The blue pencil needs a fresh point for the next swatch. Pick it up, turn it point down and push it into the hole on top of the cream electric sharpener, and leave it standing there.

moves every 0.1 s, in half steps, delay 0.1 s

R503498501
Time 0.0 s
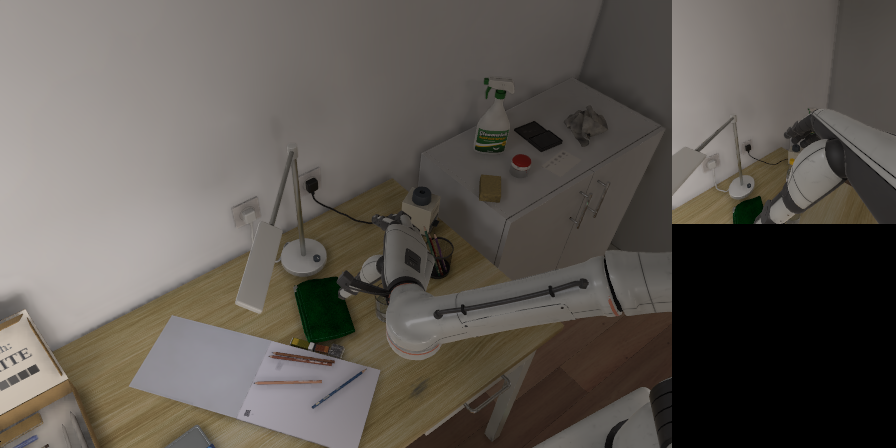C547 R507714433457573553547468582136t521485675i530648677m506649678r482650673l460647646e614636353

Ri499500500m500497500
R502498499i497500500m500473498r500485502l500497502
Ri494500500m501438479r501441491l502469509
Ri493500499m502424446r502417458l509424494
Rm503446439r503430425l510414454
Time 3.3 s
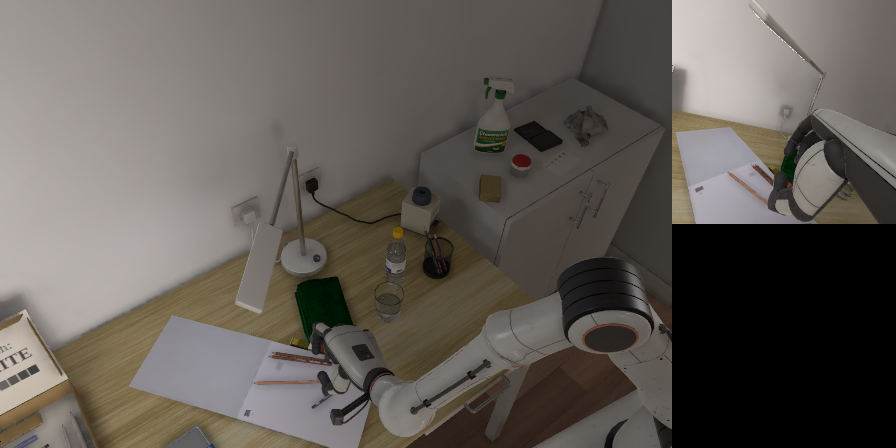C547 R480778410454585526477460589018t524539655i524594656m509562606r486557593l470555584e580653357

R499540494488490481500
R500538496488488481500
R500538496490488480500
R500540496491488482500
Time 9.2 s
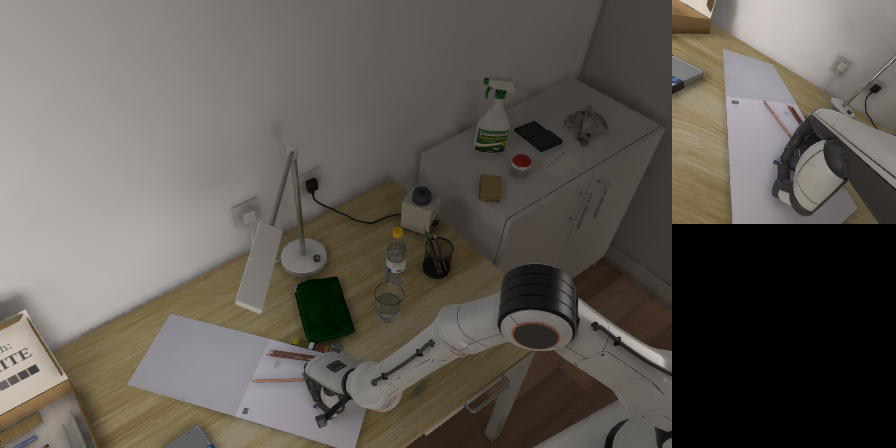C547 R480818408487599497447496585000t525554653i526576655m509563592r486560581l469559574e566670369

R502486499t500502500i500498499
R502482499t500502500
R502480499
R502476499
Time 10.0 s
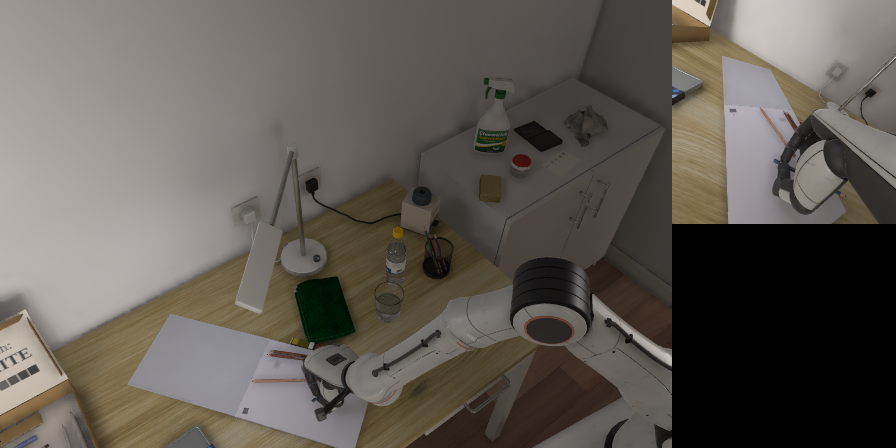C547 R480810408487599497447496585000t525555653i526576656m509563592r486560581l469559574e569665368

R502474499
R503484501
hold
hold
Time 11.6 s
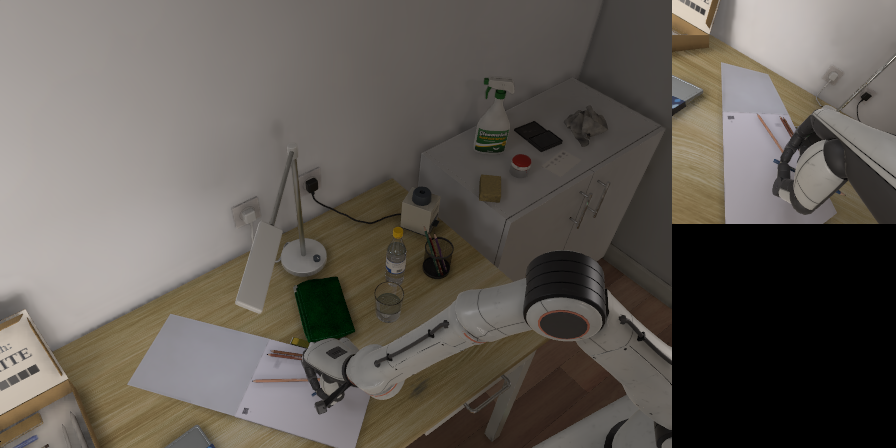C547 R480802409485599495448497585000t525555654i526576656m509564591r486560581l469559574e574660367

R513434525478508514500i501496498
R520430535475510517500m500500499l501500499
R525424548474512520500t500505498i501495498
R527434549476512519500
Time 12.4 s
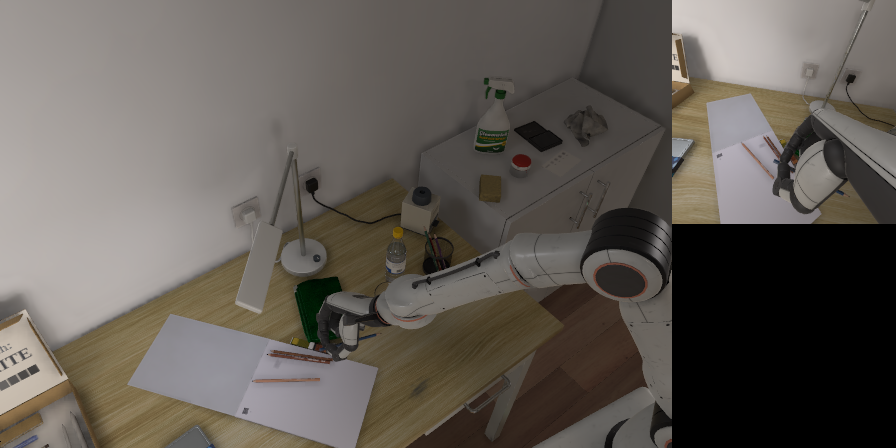C547 R487777423461588472459511590000t525555654i527576657m509564589r486561580l469560572e593648374

R535454551487512518500
R545444567487516523500
R553442576488518524500
R553446576490518523500
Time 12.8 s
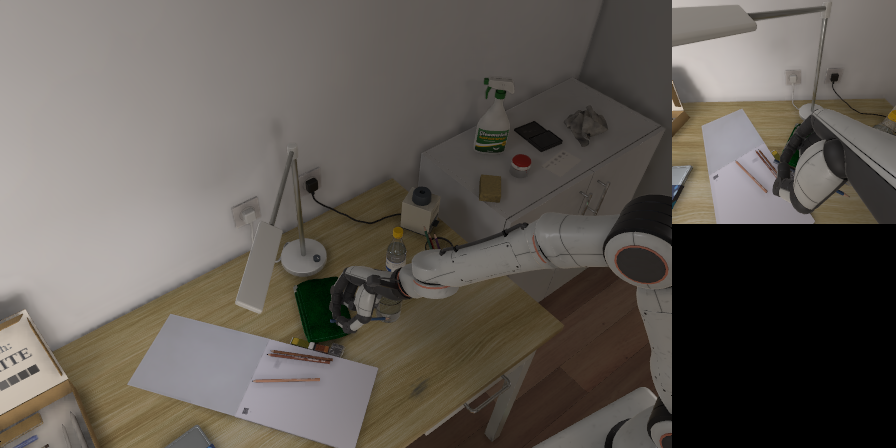C547 R493768434448579469466513593000t525555654i527576657m509564589r486561580l469560572e600645376

R555448577493518522500
R557452576496518518500
R555454577498518517500
R555456577501518515500
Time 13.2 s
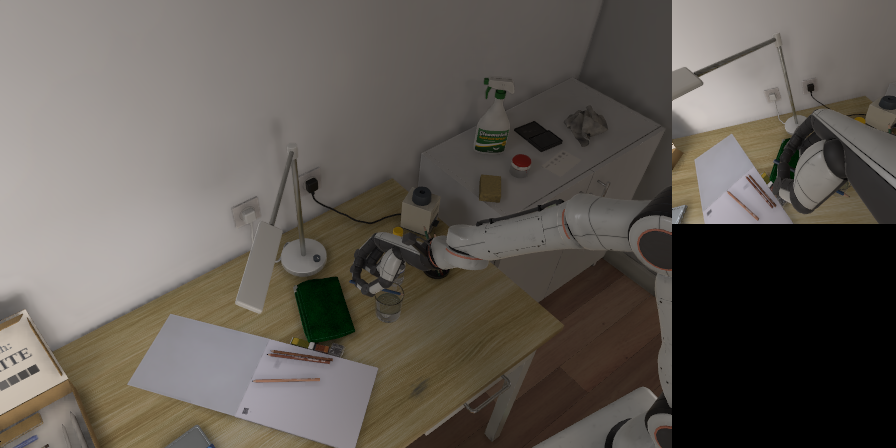C547 R505756451432569474476513596000t525555654i527576657m509564589r486561580l469560572e609642378

R557458581503518514500
R559460580505520513500
R556466579504520512500
R555466580505518511500
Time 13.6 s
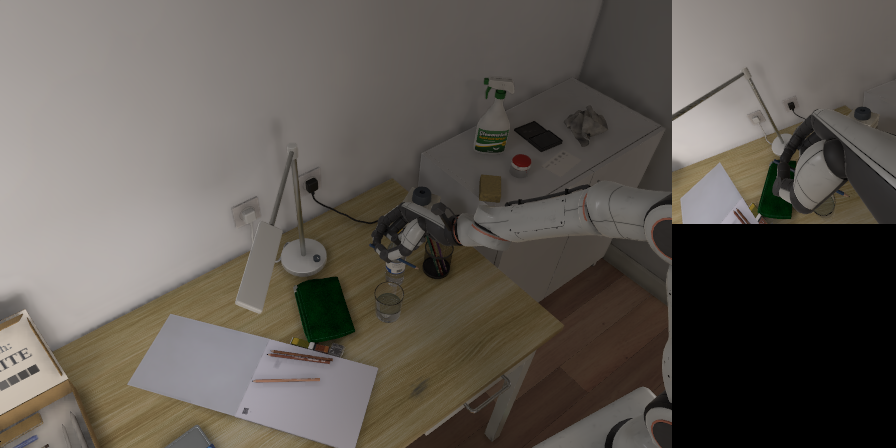C547 R516748469423562485488510599000t524555654i527576657m509564589r486561580l469560572e614641380

R555468584505520511500
R553470585505520511500
R551474586508520512500
R550476589509520513500
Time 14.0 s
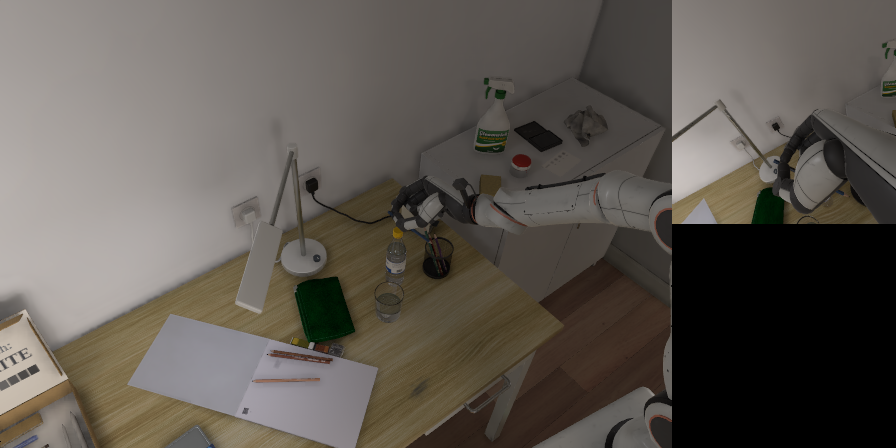C547 R529740491416555500503504600000t524555654i527576657m509564589r486561580l469560572e618642385

R549478587507520514500
R546480589506518515500
R545484592507520519500
R544488594509520522500
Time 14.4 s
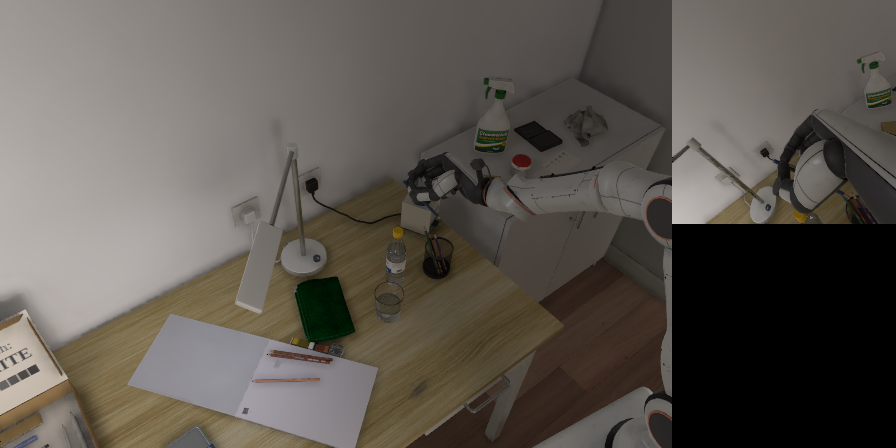C547 R539736511411544514516501599000t524555654i527576657m509564589r486561580l469560572e619647393

R542490591510520524500
R540494592510522529500
R536500587509520531500
R530504581509520531500
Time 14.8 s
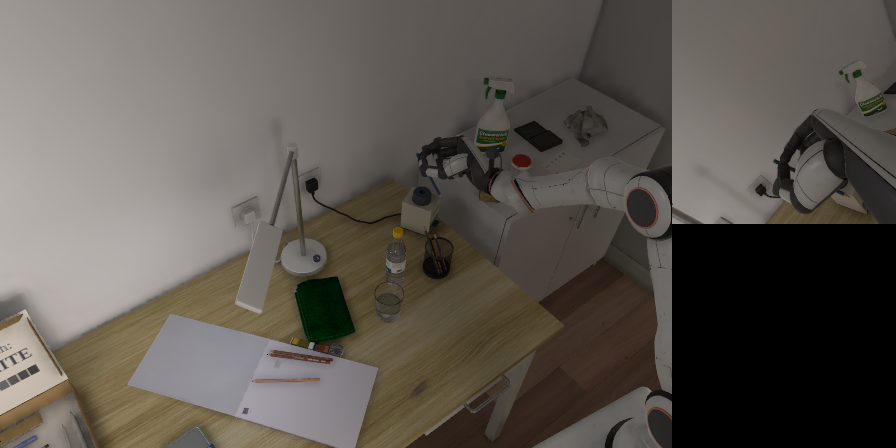C547 R547734530408528527527499596000t524555654i527576657m509564589r486561580l469560572e619653403

R525508570510520533500
R520514561511518535500
R516522553511516535500
R512526541512516532500
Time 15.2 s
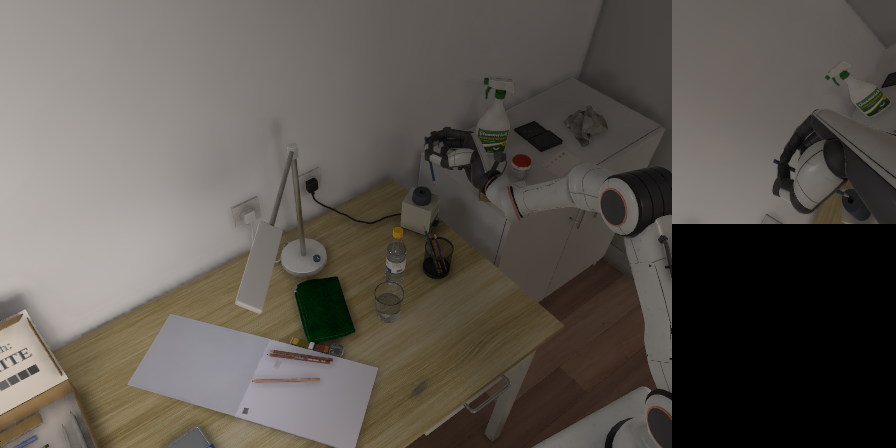C547 R553735547408500540540500592000t524555654i527576657m509564589r486561580l469560572e617669418

R507528526510514529500
R503528514507510523500
R498524505505508518500
R498518501505506513500
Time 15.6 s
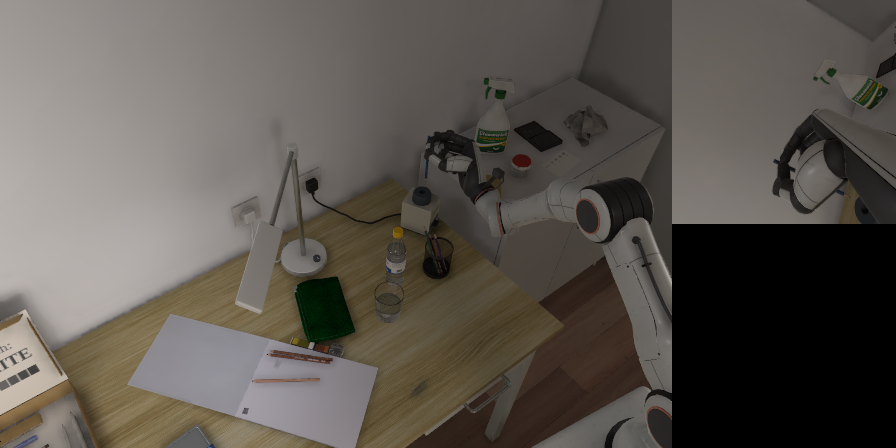C547 R554740552412484545546501589000t524555654i527576657m509564589r486561580l469560572e614679424

R499508498
hold
hold
hold
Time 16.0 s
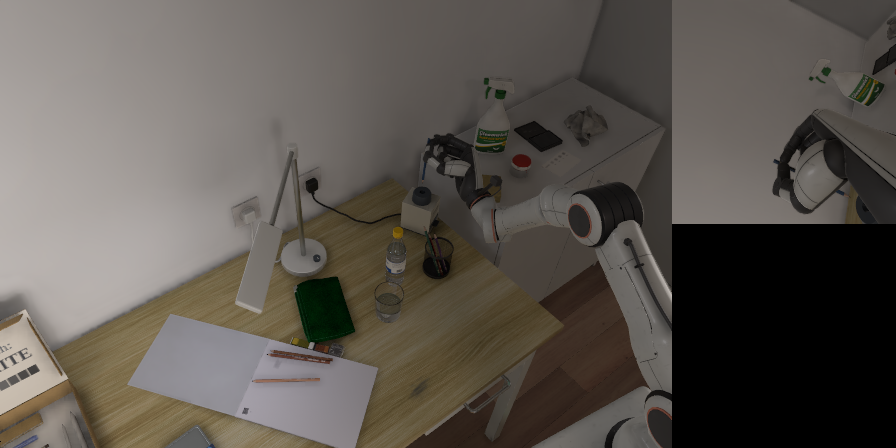C547 R554742552414479547547502588000t524555654i527576657m509564589r486561580l469560572e612683426

R499500498
hold
R501504497497500499500
R500510496494500496500
R497514495494500496500
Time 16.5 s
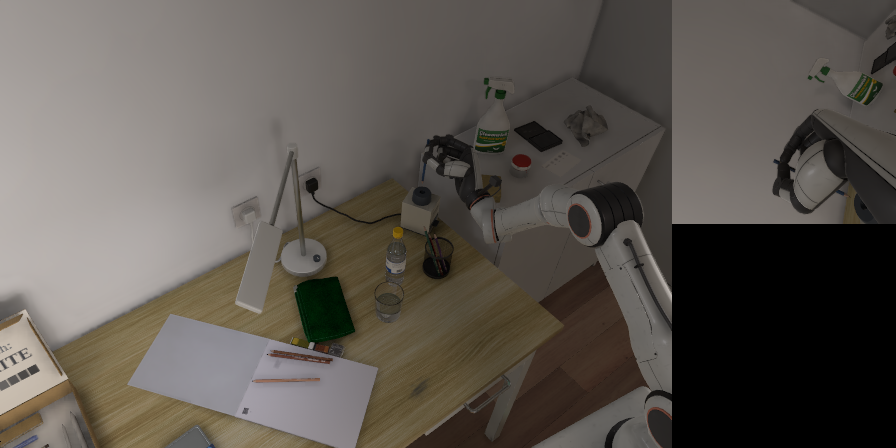C547 R554743552414481547547503588000t524555654i527576657m509564589r486561580l469560572e612683425

R498516496495500498500
R499518498496500497500
R501518497
R501516497
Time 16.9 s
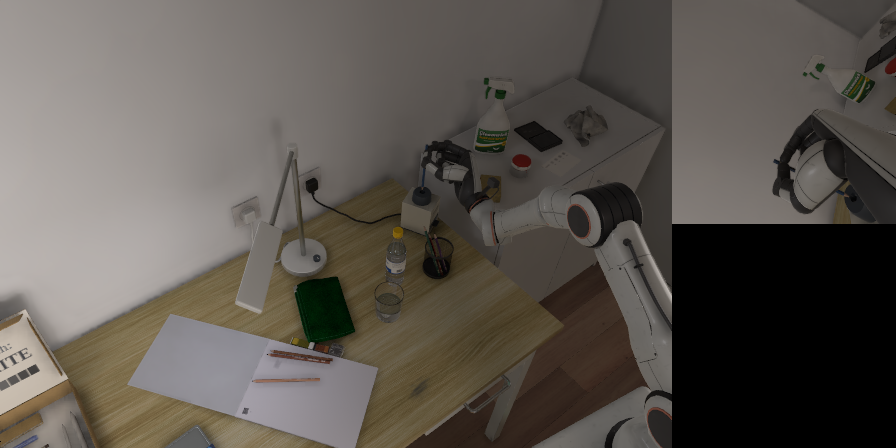C547 R553747552413484548547505588000t524555654i527576657m509564589r486561580l469560572e612684426

R502516499
R502508499
hold
R501498497
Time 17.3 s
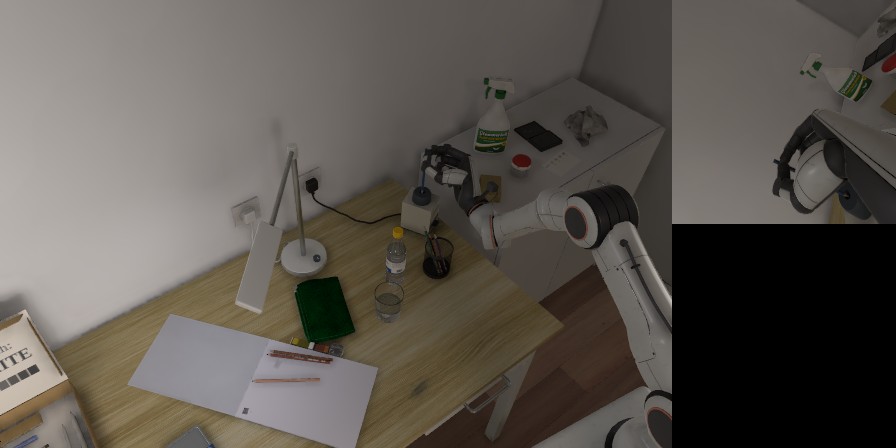C547 R553750552414484548547505588000t524555654i527576657m509564589r486561580l469560572e612686427

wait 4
R501498497
hold
hold
hold
R501500497t502510495i502490494m500500502r500499501l501499502
R501504497t503517491i503483489m500500503r500499502
R501508497t504522488i505479486m500500501r500500501l501500501
R502514499r499501499
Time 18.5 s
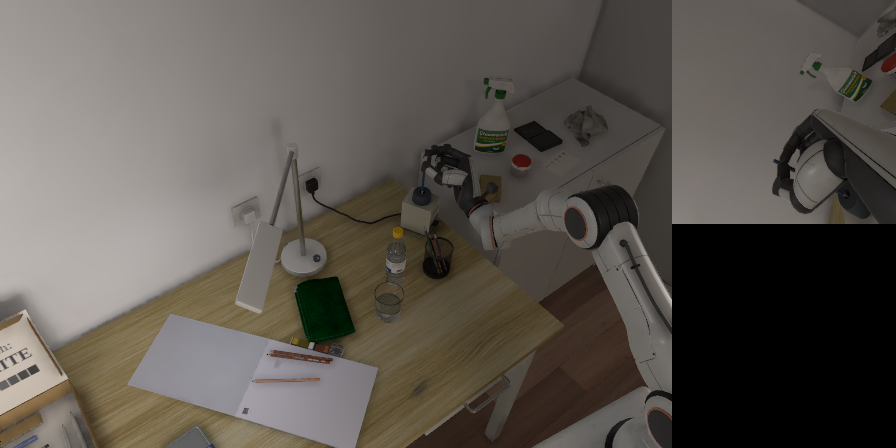C547 R553751551414484548547505588000t525556654i528575657m509564591r486560581l469559574e611686427

R502518499498500501500t503523487i504478485m500500498l500501499
R501522497i505480486
R501522497l500500499
R501520497
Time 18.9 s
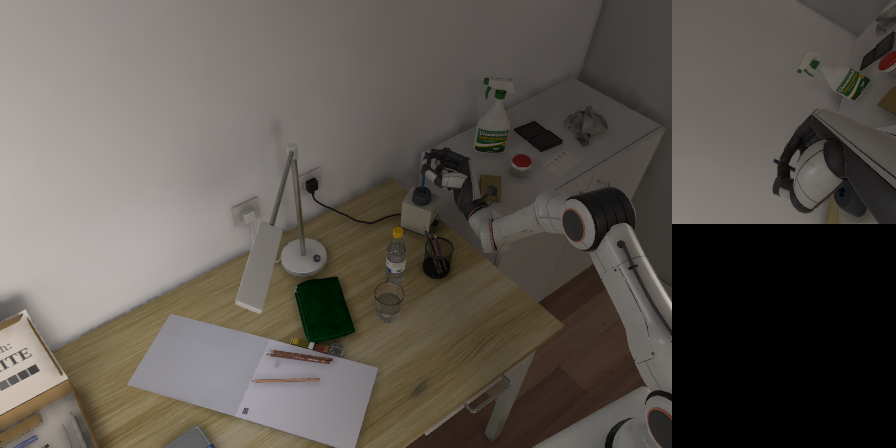C547 R553754552413484547547505588000t525556654i527574656m509564589r485561580l469560573e611689428

R501518497
R501518497
hold
hold
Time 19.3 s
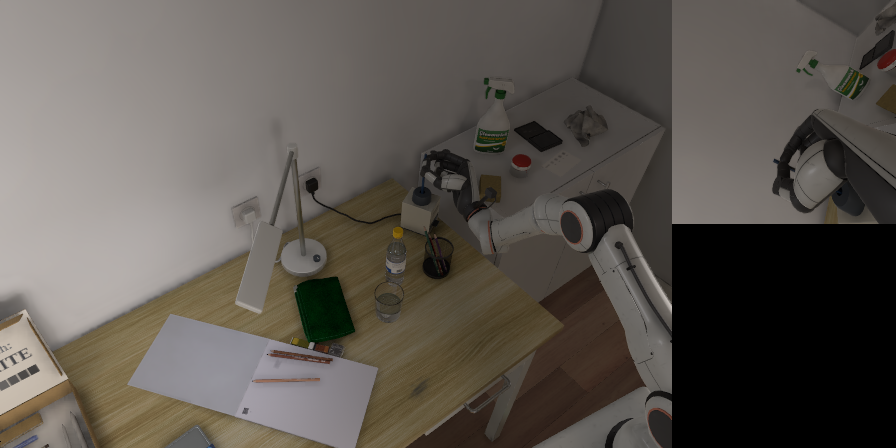C547 R553755552413484547547504588000t525556655i527574656m509564589r485561580l468559572e611690428

R502508495
R502502495t502517490i503484490
Rt501506497i501494497
R501502497t500499500i499500500
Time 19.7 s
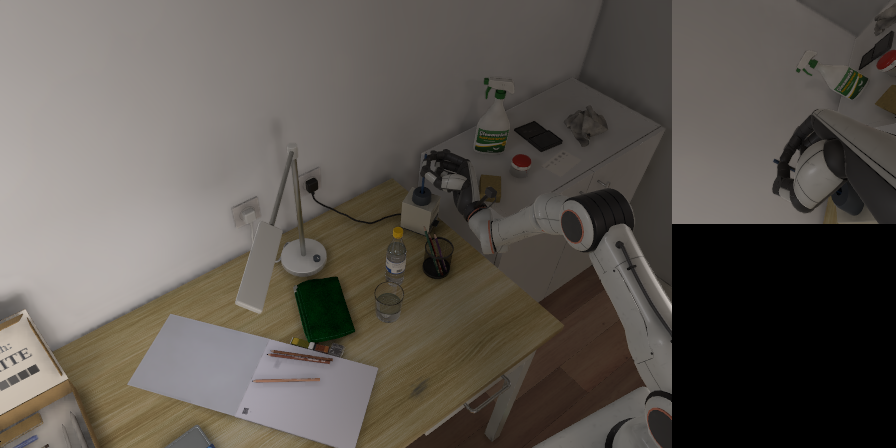C547 R553755552413484548547505588000t525556655i527574656m509564589r485561580l468559572e611689428

R501500497t500499500i499501500
Rt500498500i500502500
Rt500497500i500503499
Rt500494500i499507500m500499502r500499502l500499502
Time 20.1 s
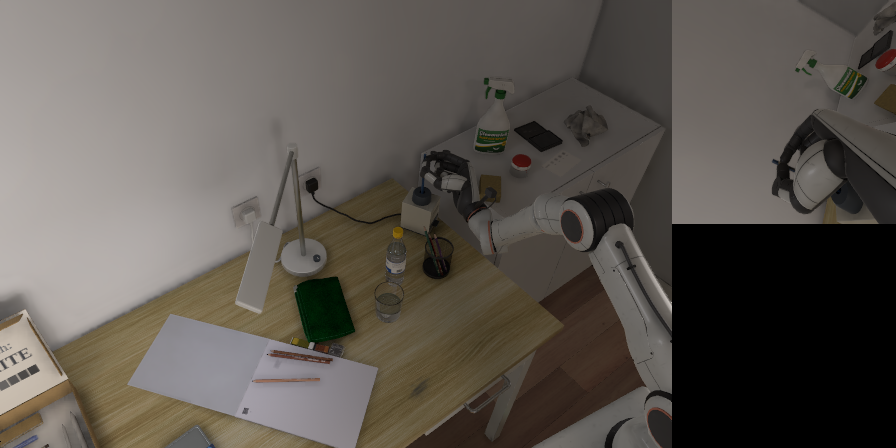C547 R553755551414484548547505588000t525554655i526577656m509564589r485561580l468559572e611689428

Rt500494500i499508500m500501506r500498506l500500504
Rt499496500m500499508r500498505l501499505
Rm500499506r501496506l502497508
R504498498i500502500m500500504r501497505
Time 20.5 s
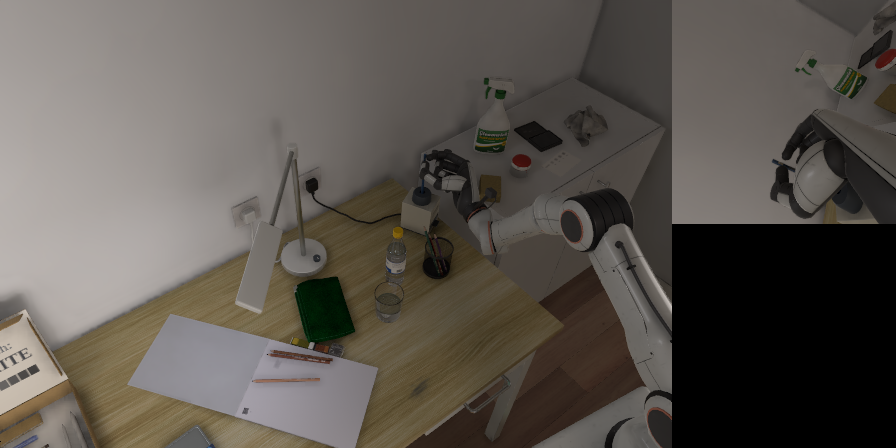C547 R553755551414484548547505588004t525548655i525585656m509563596r485559585l469558577e611689428

R512498494t500494500i499507500m500500503r500498505l500499503
R522496486t499488502i498512500m500500503r500500503l500500503
R531494482t499485502i498513500m500500503r500500502
R536492479t499490501m499499506r500501502
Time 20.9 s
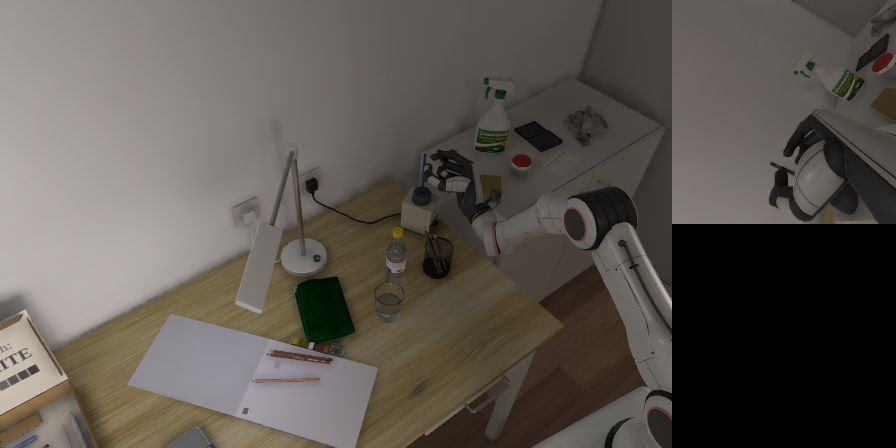C547 R556755550414484548548506588017t524540656i524594656m509562600r486556591l469556583e612688428

R544484475r500501502
R547478474t500499498
R544474475
R538476478
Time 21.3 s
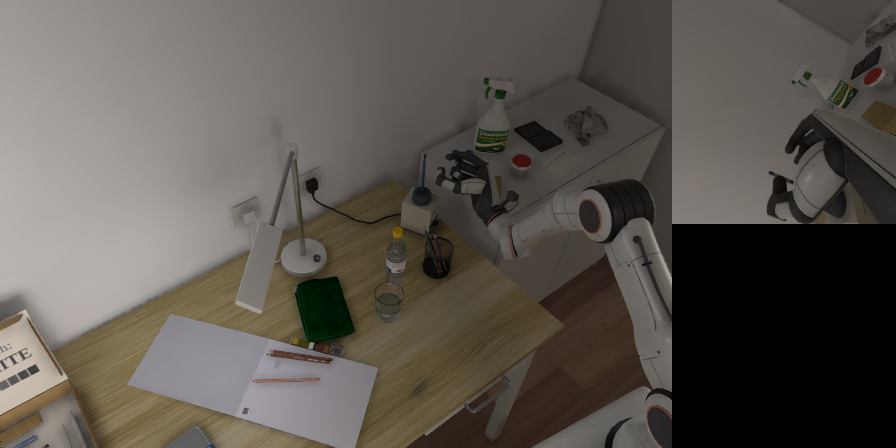C547 R567751544414484548548506588027t523532655i523600656m508561606r486557593l469556584e618680425

R531480482
R524484485
R514490493
hold
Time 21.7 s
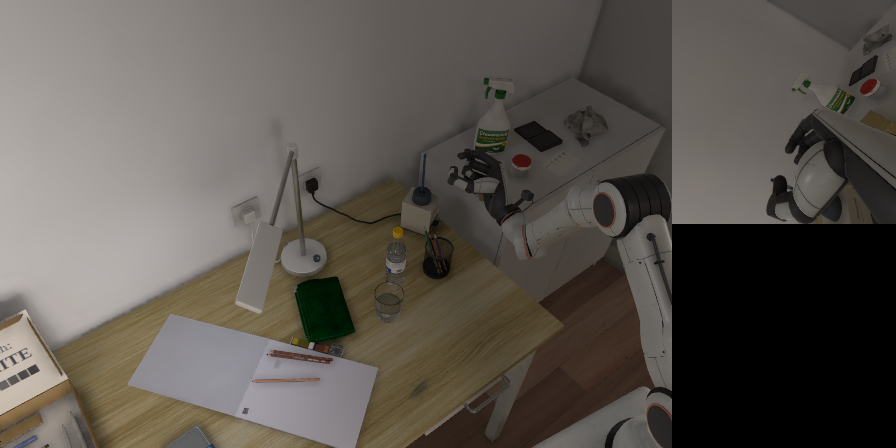C547 R572748541414484548548506588027t523532654i523600656m508561606r486557593l469556584e621676424

hold
hold
R501498497
hold
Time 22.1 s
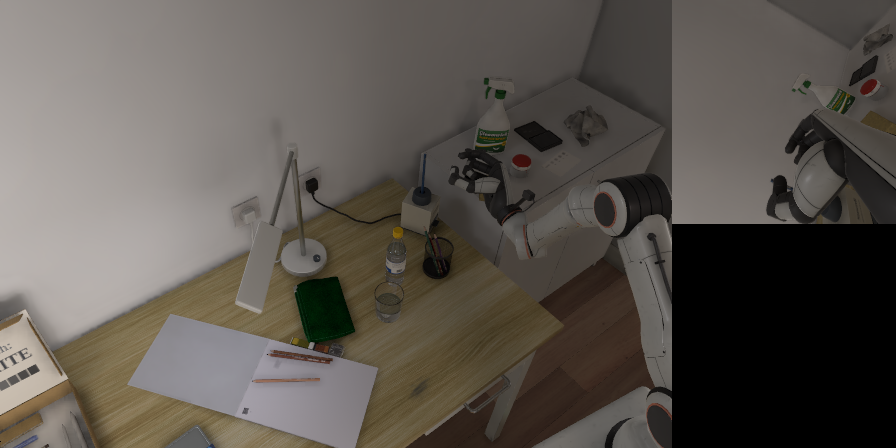C547 R572748541414484548547505588027t523532654i523600656m508561606r486557593l469556584e621676424

hold
hold
hold
hold
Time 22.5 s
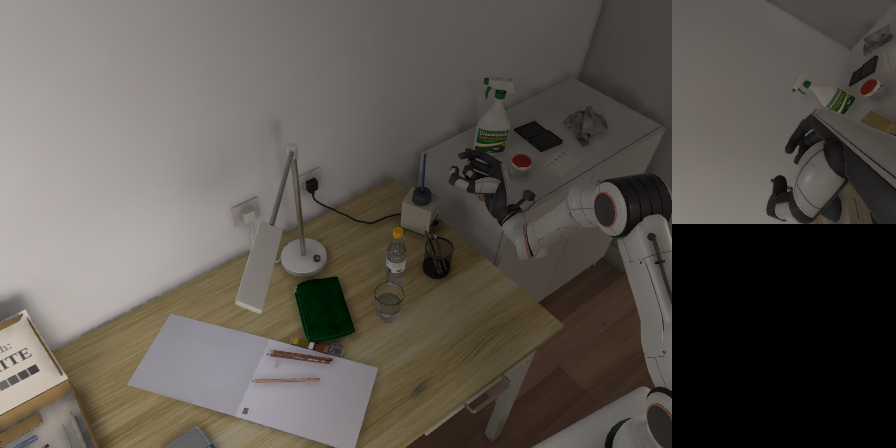C547 R572748541414484548547505588027t523532654i523600656m508561606r486557593l469556584e621676424

hold
hold
hold
hold
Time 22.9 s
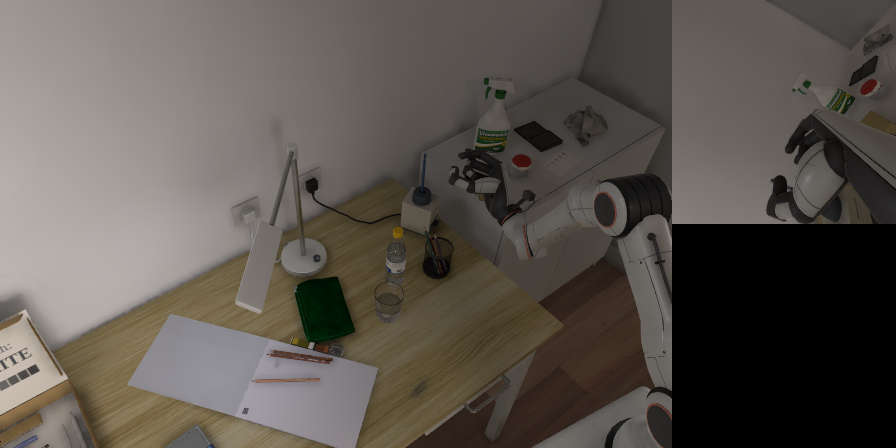C547 R572748541414484548547505588027t523532654i523600656m508561606r486557593l469556584e621676424

done
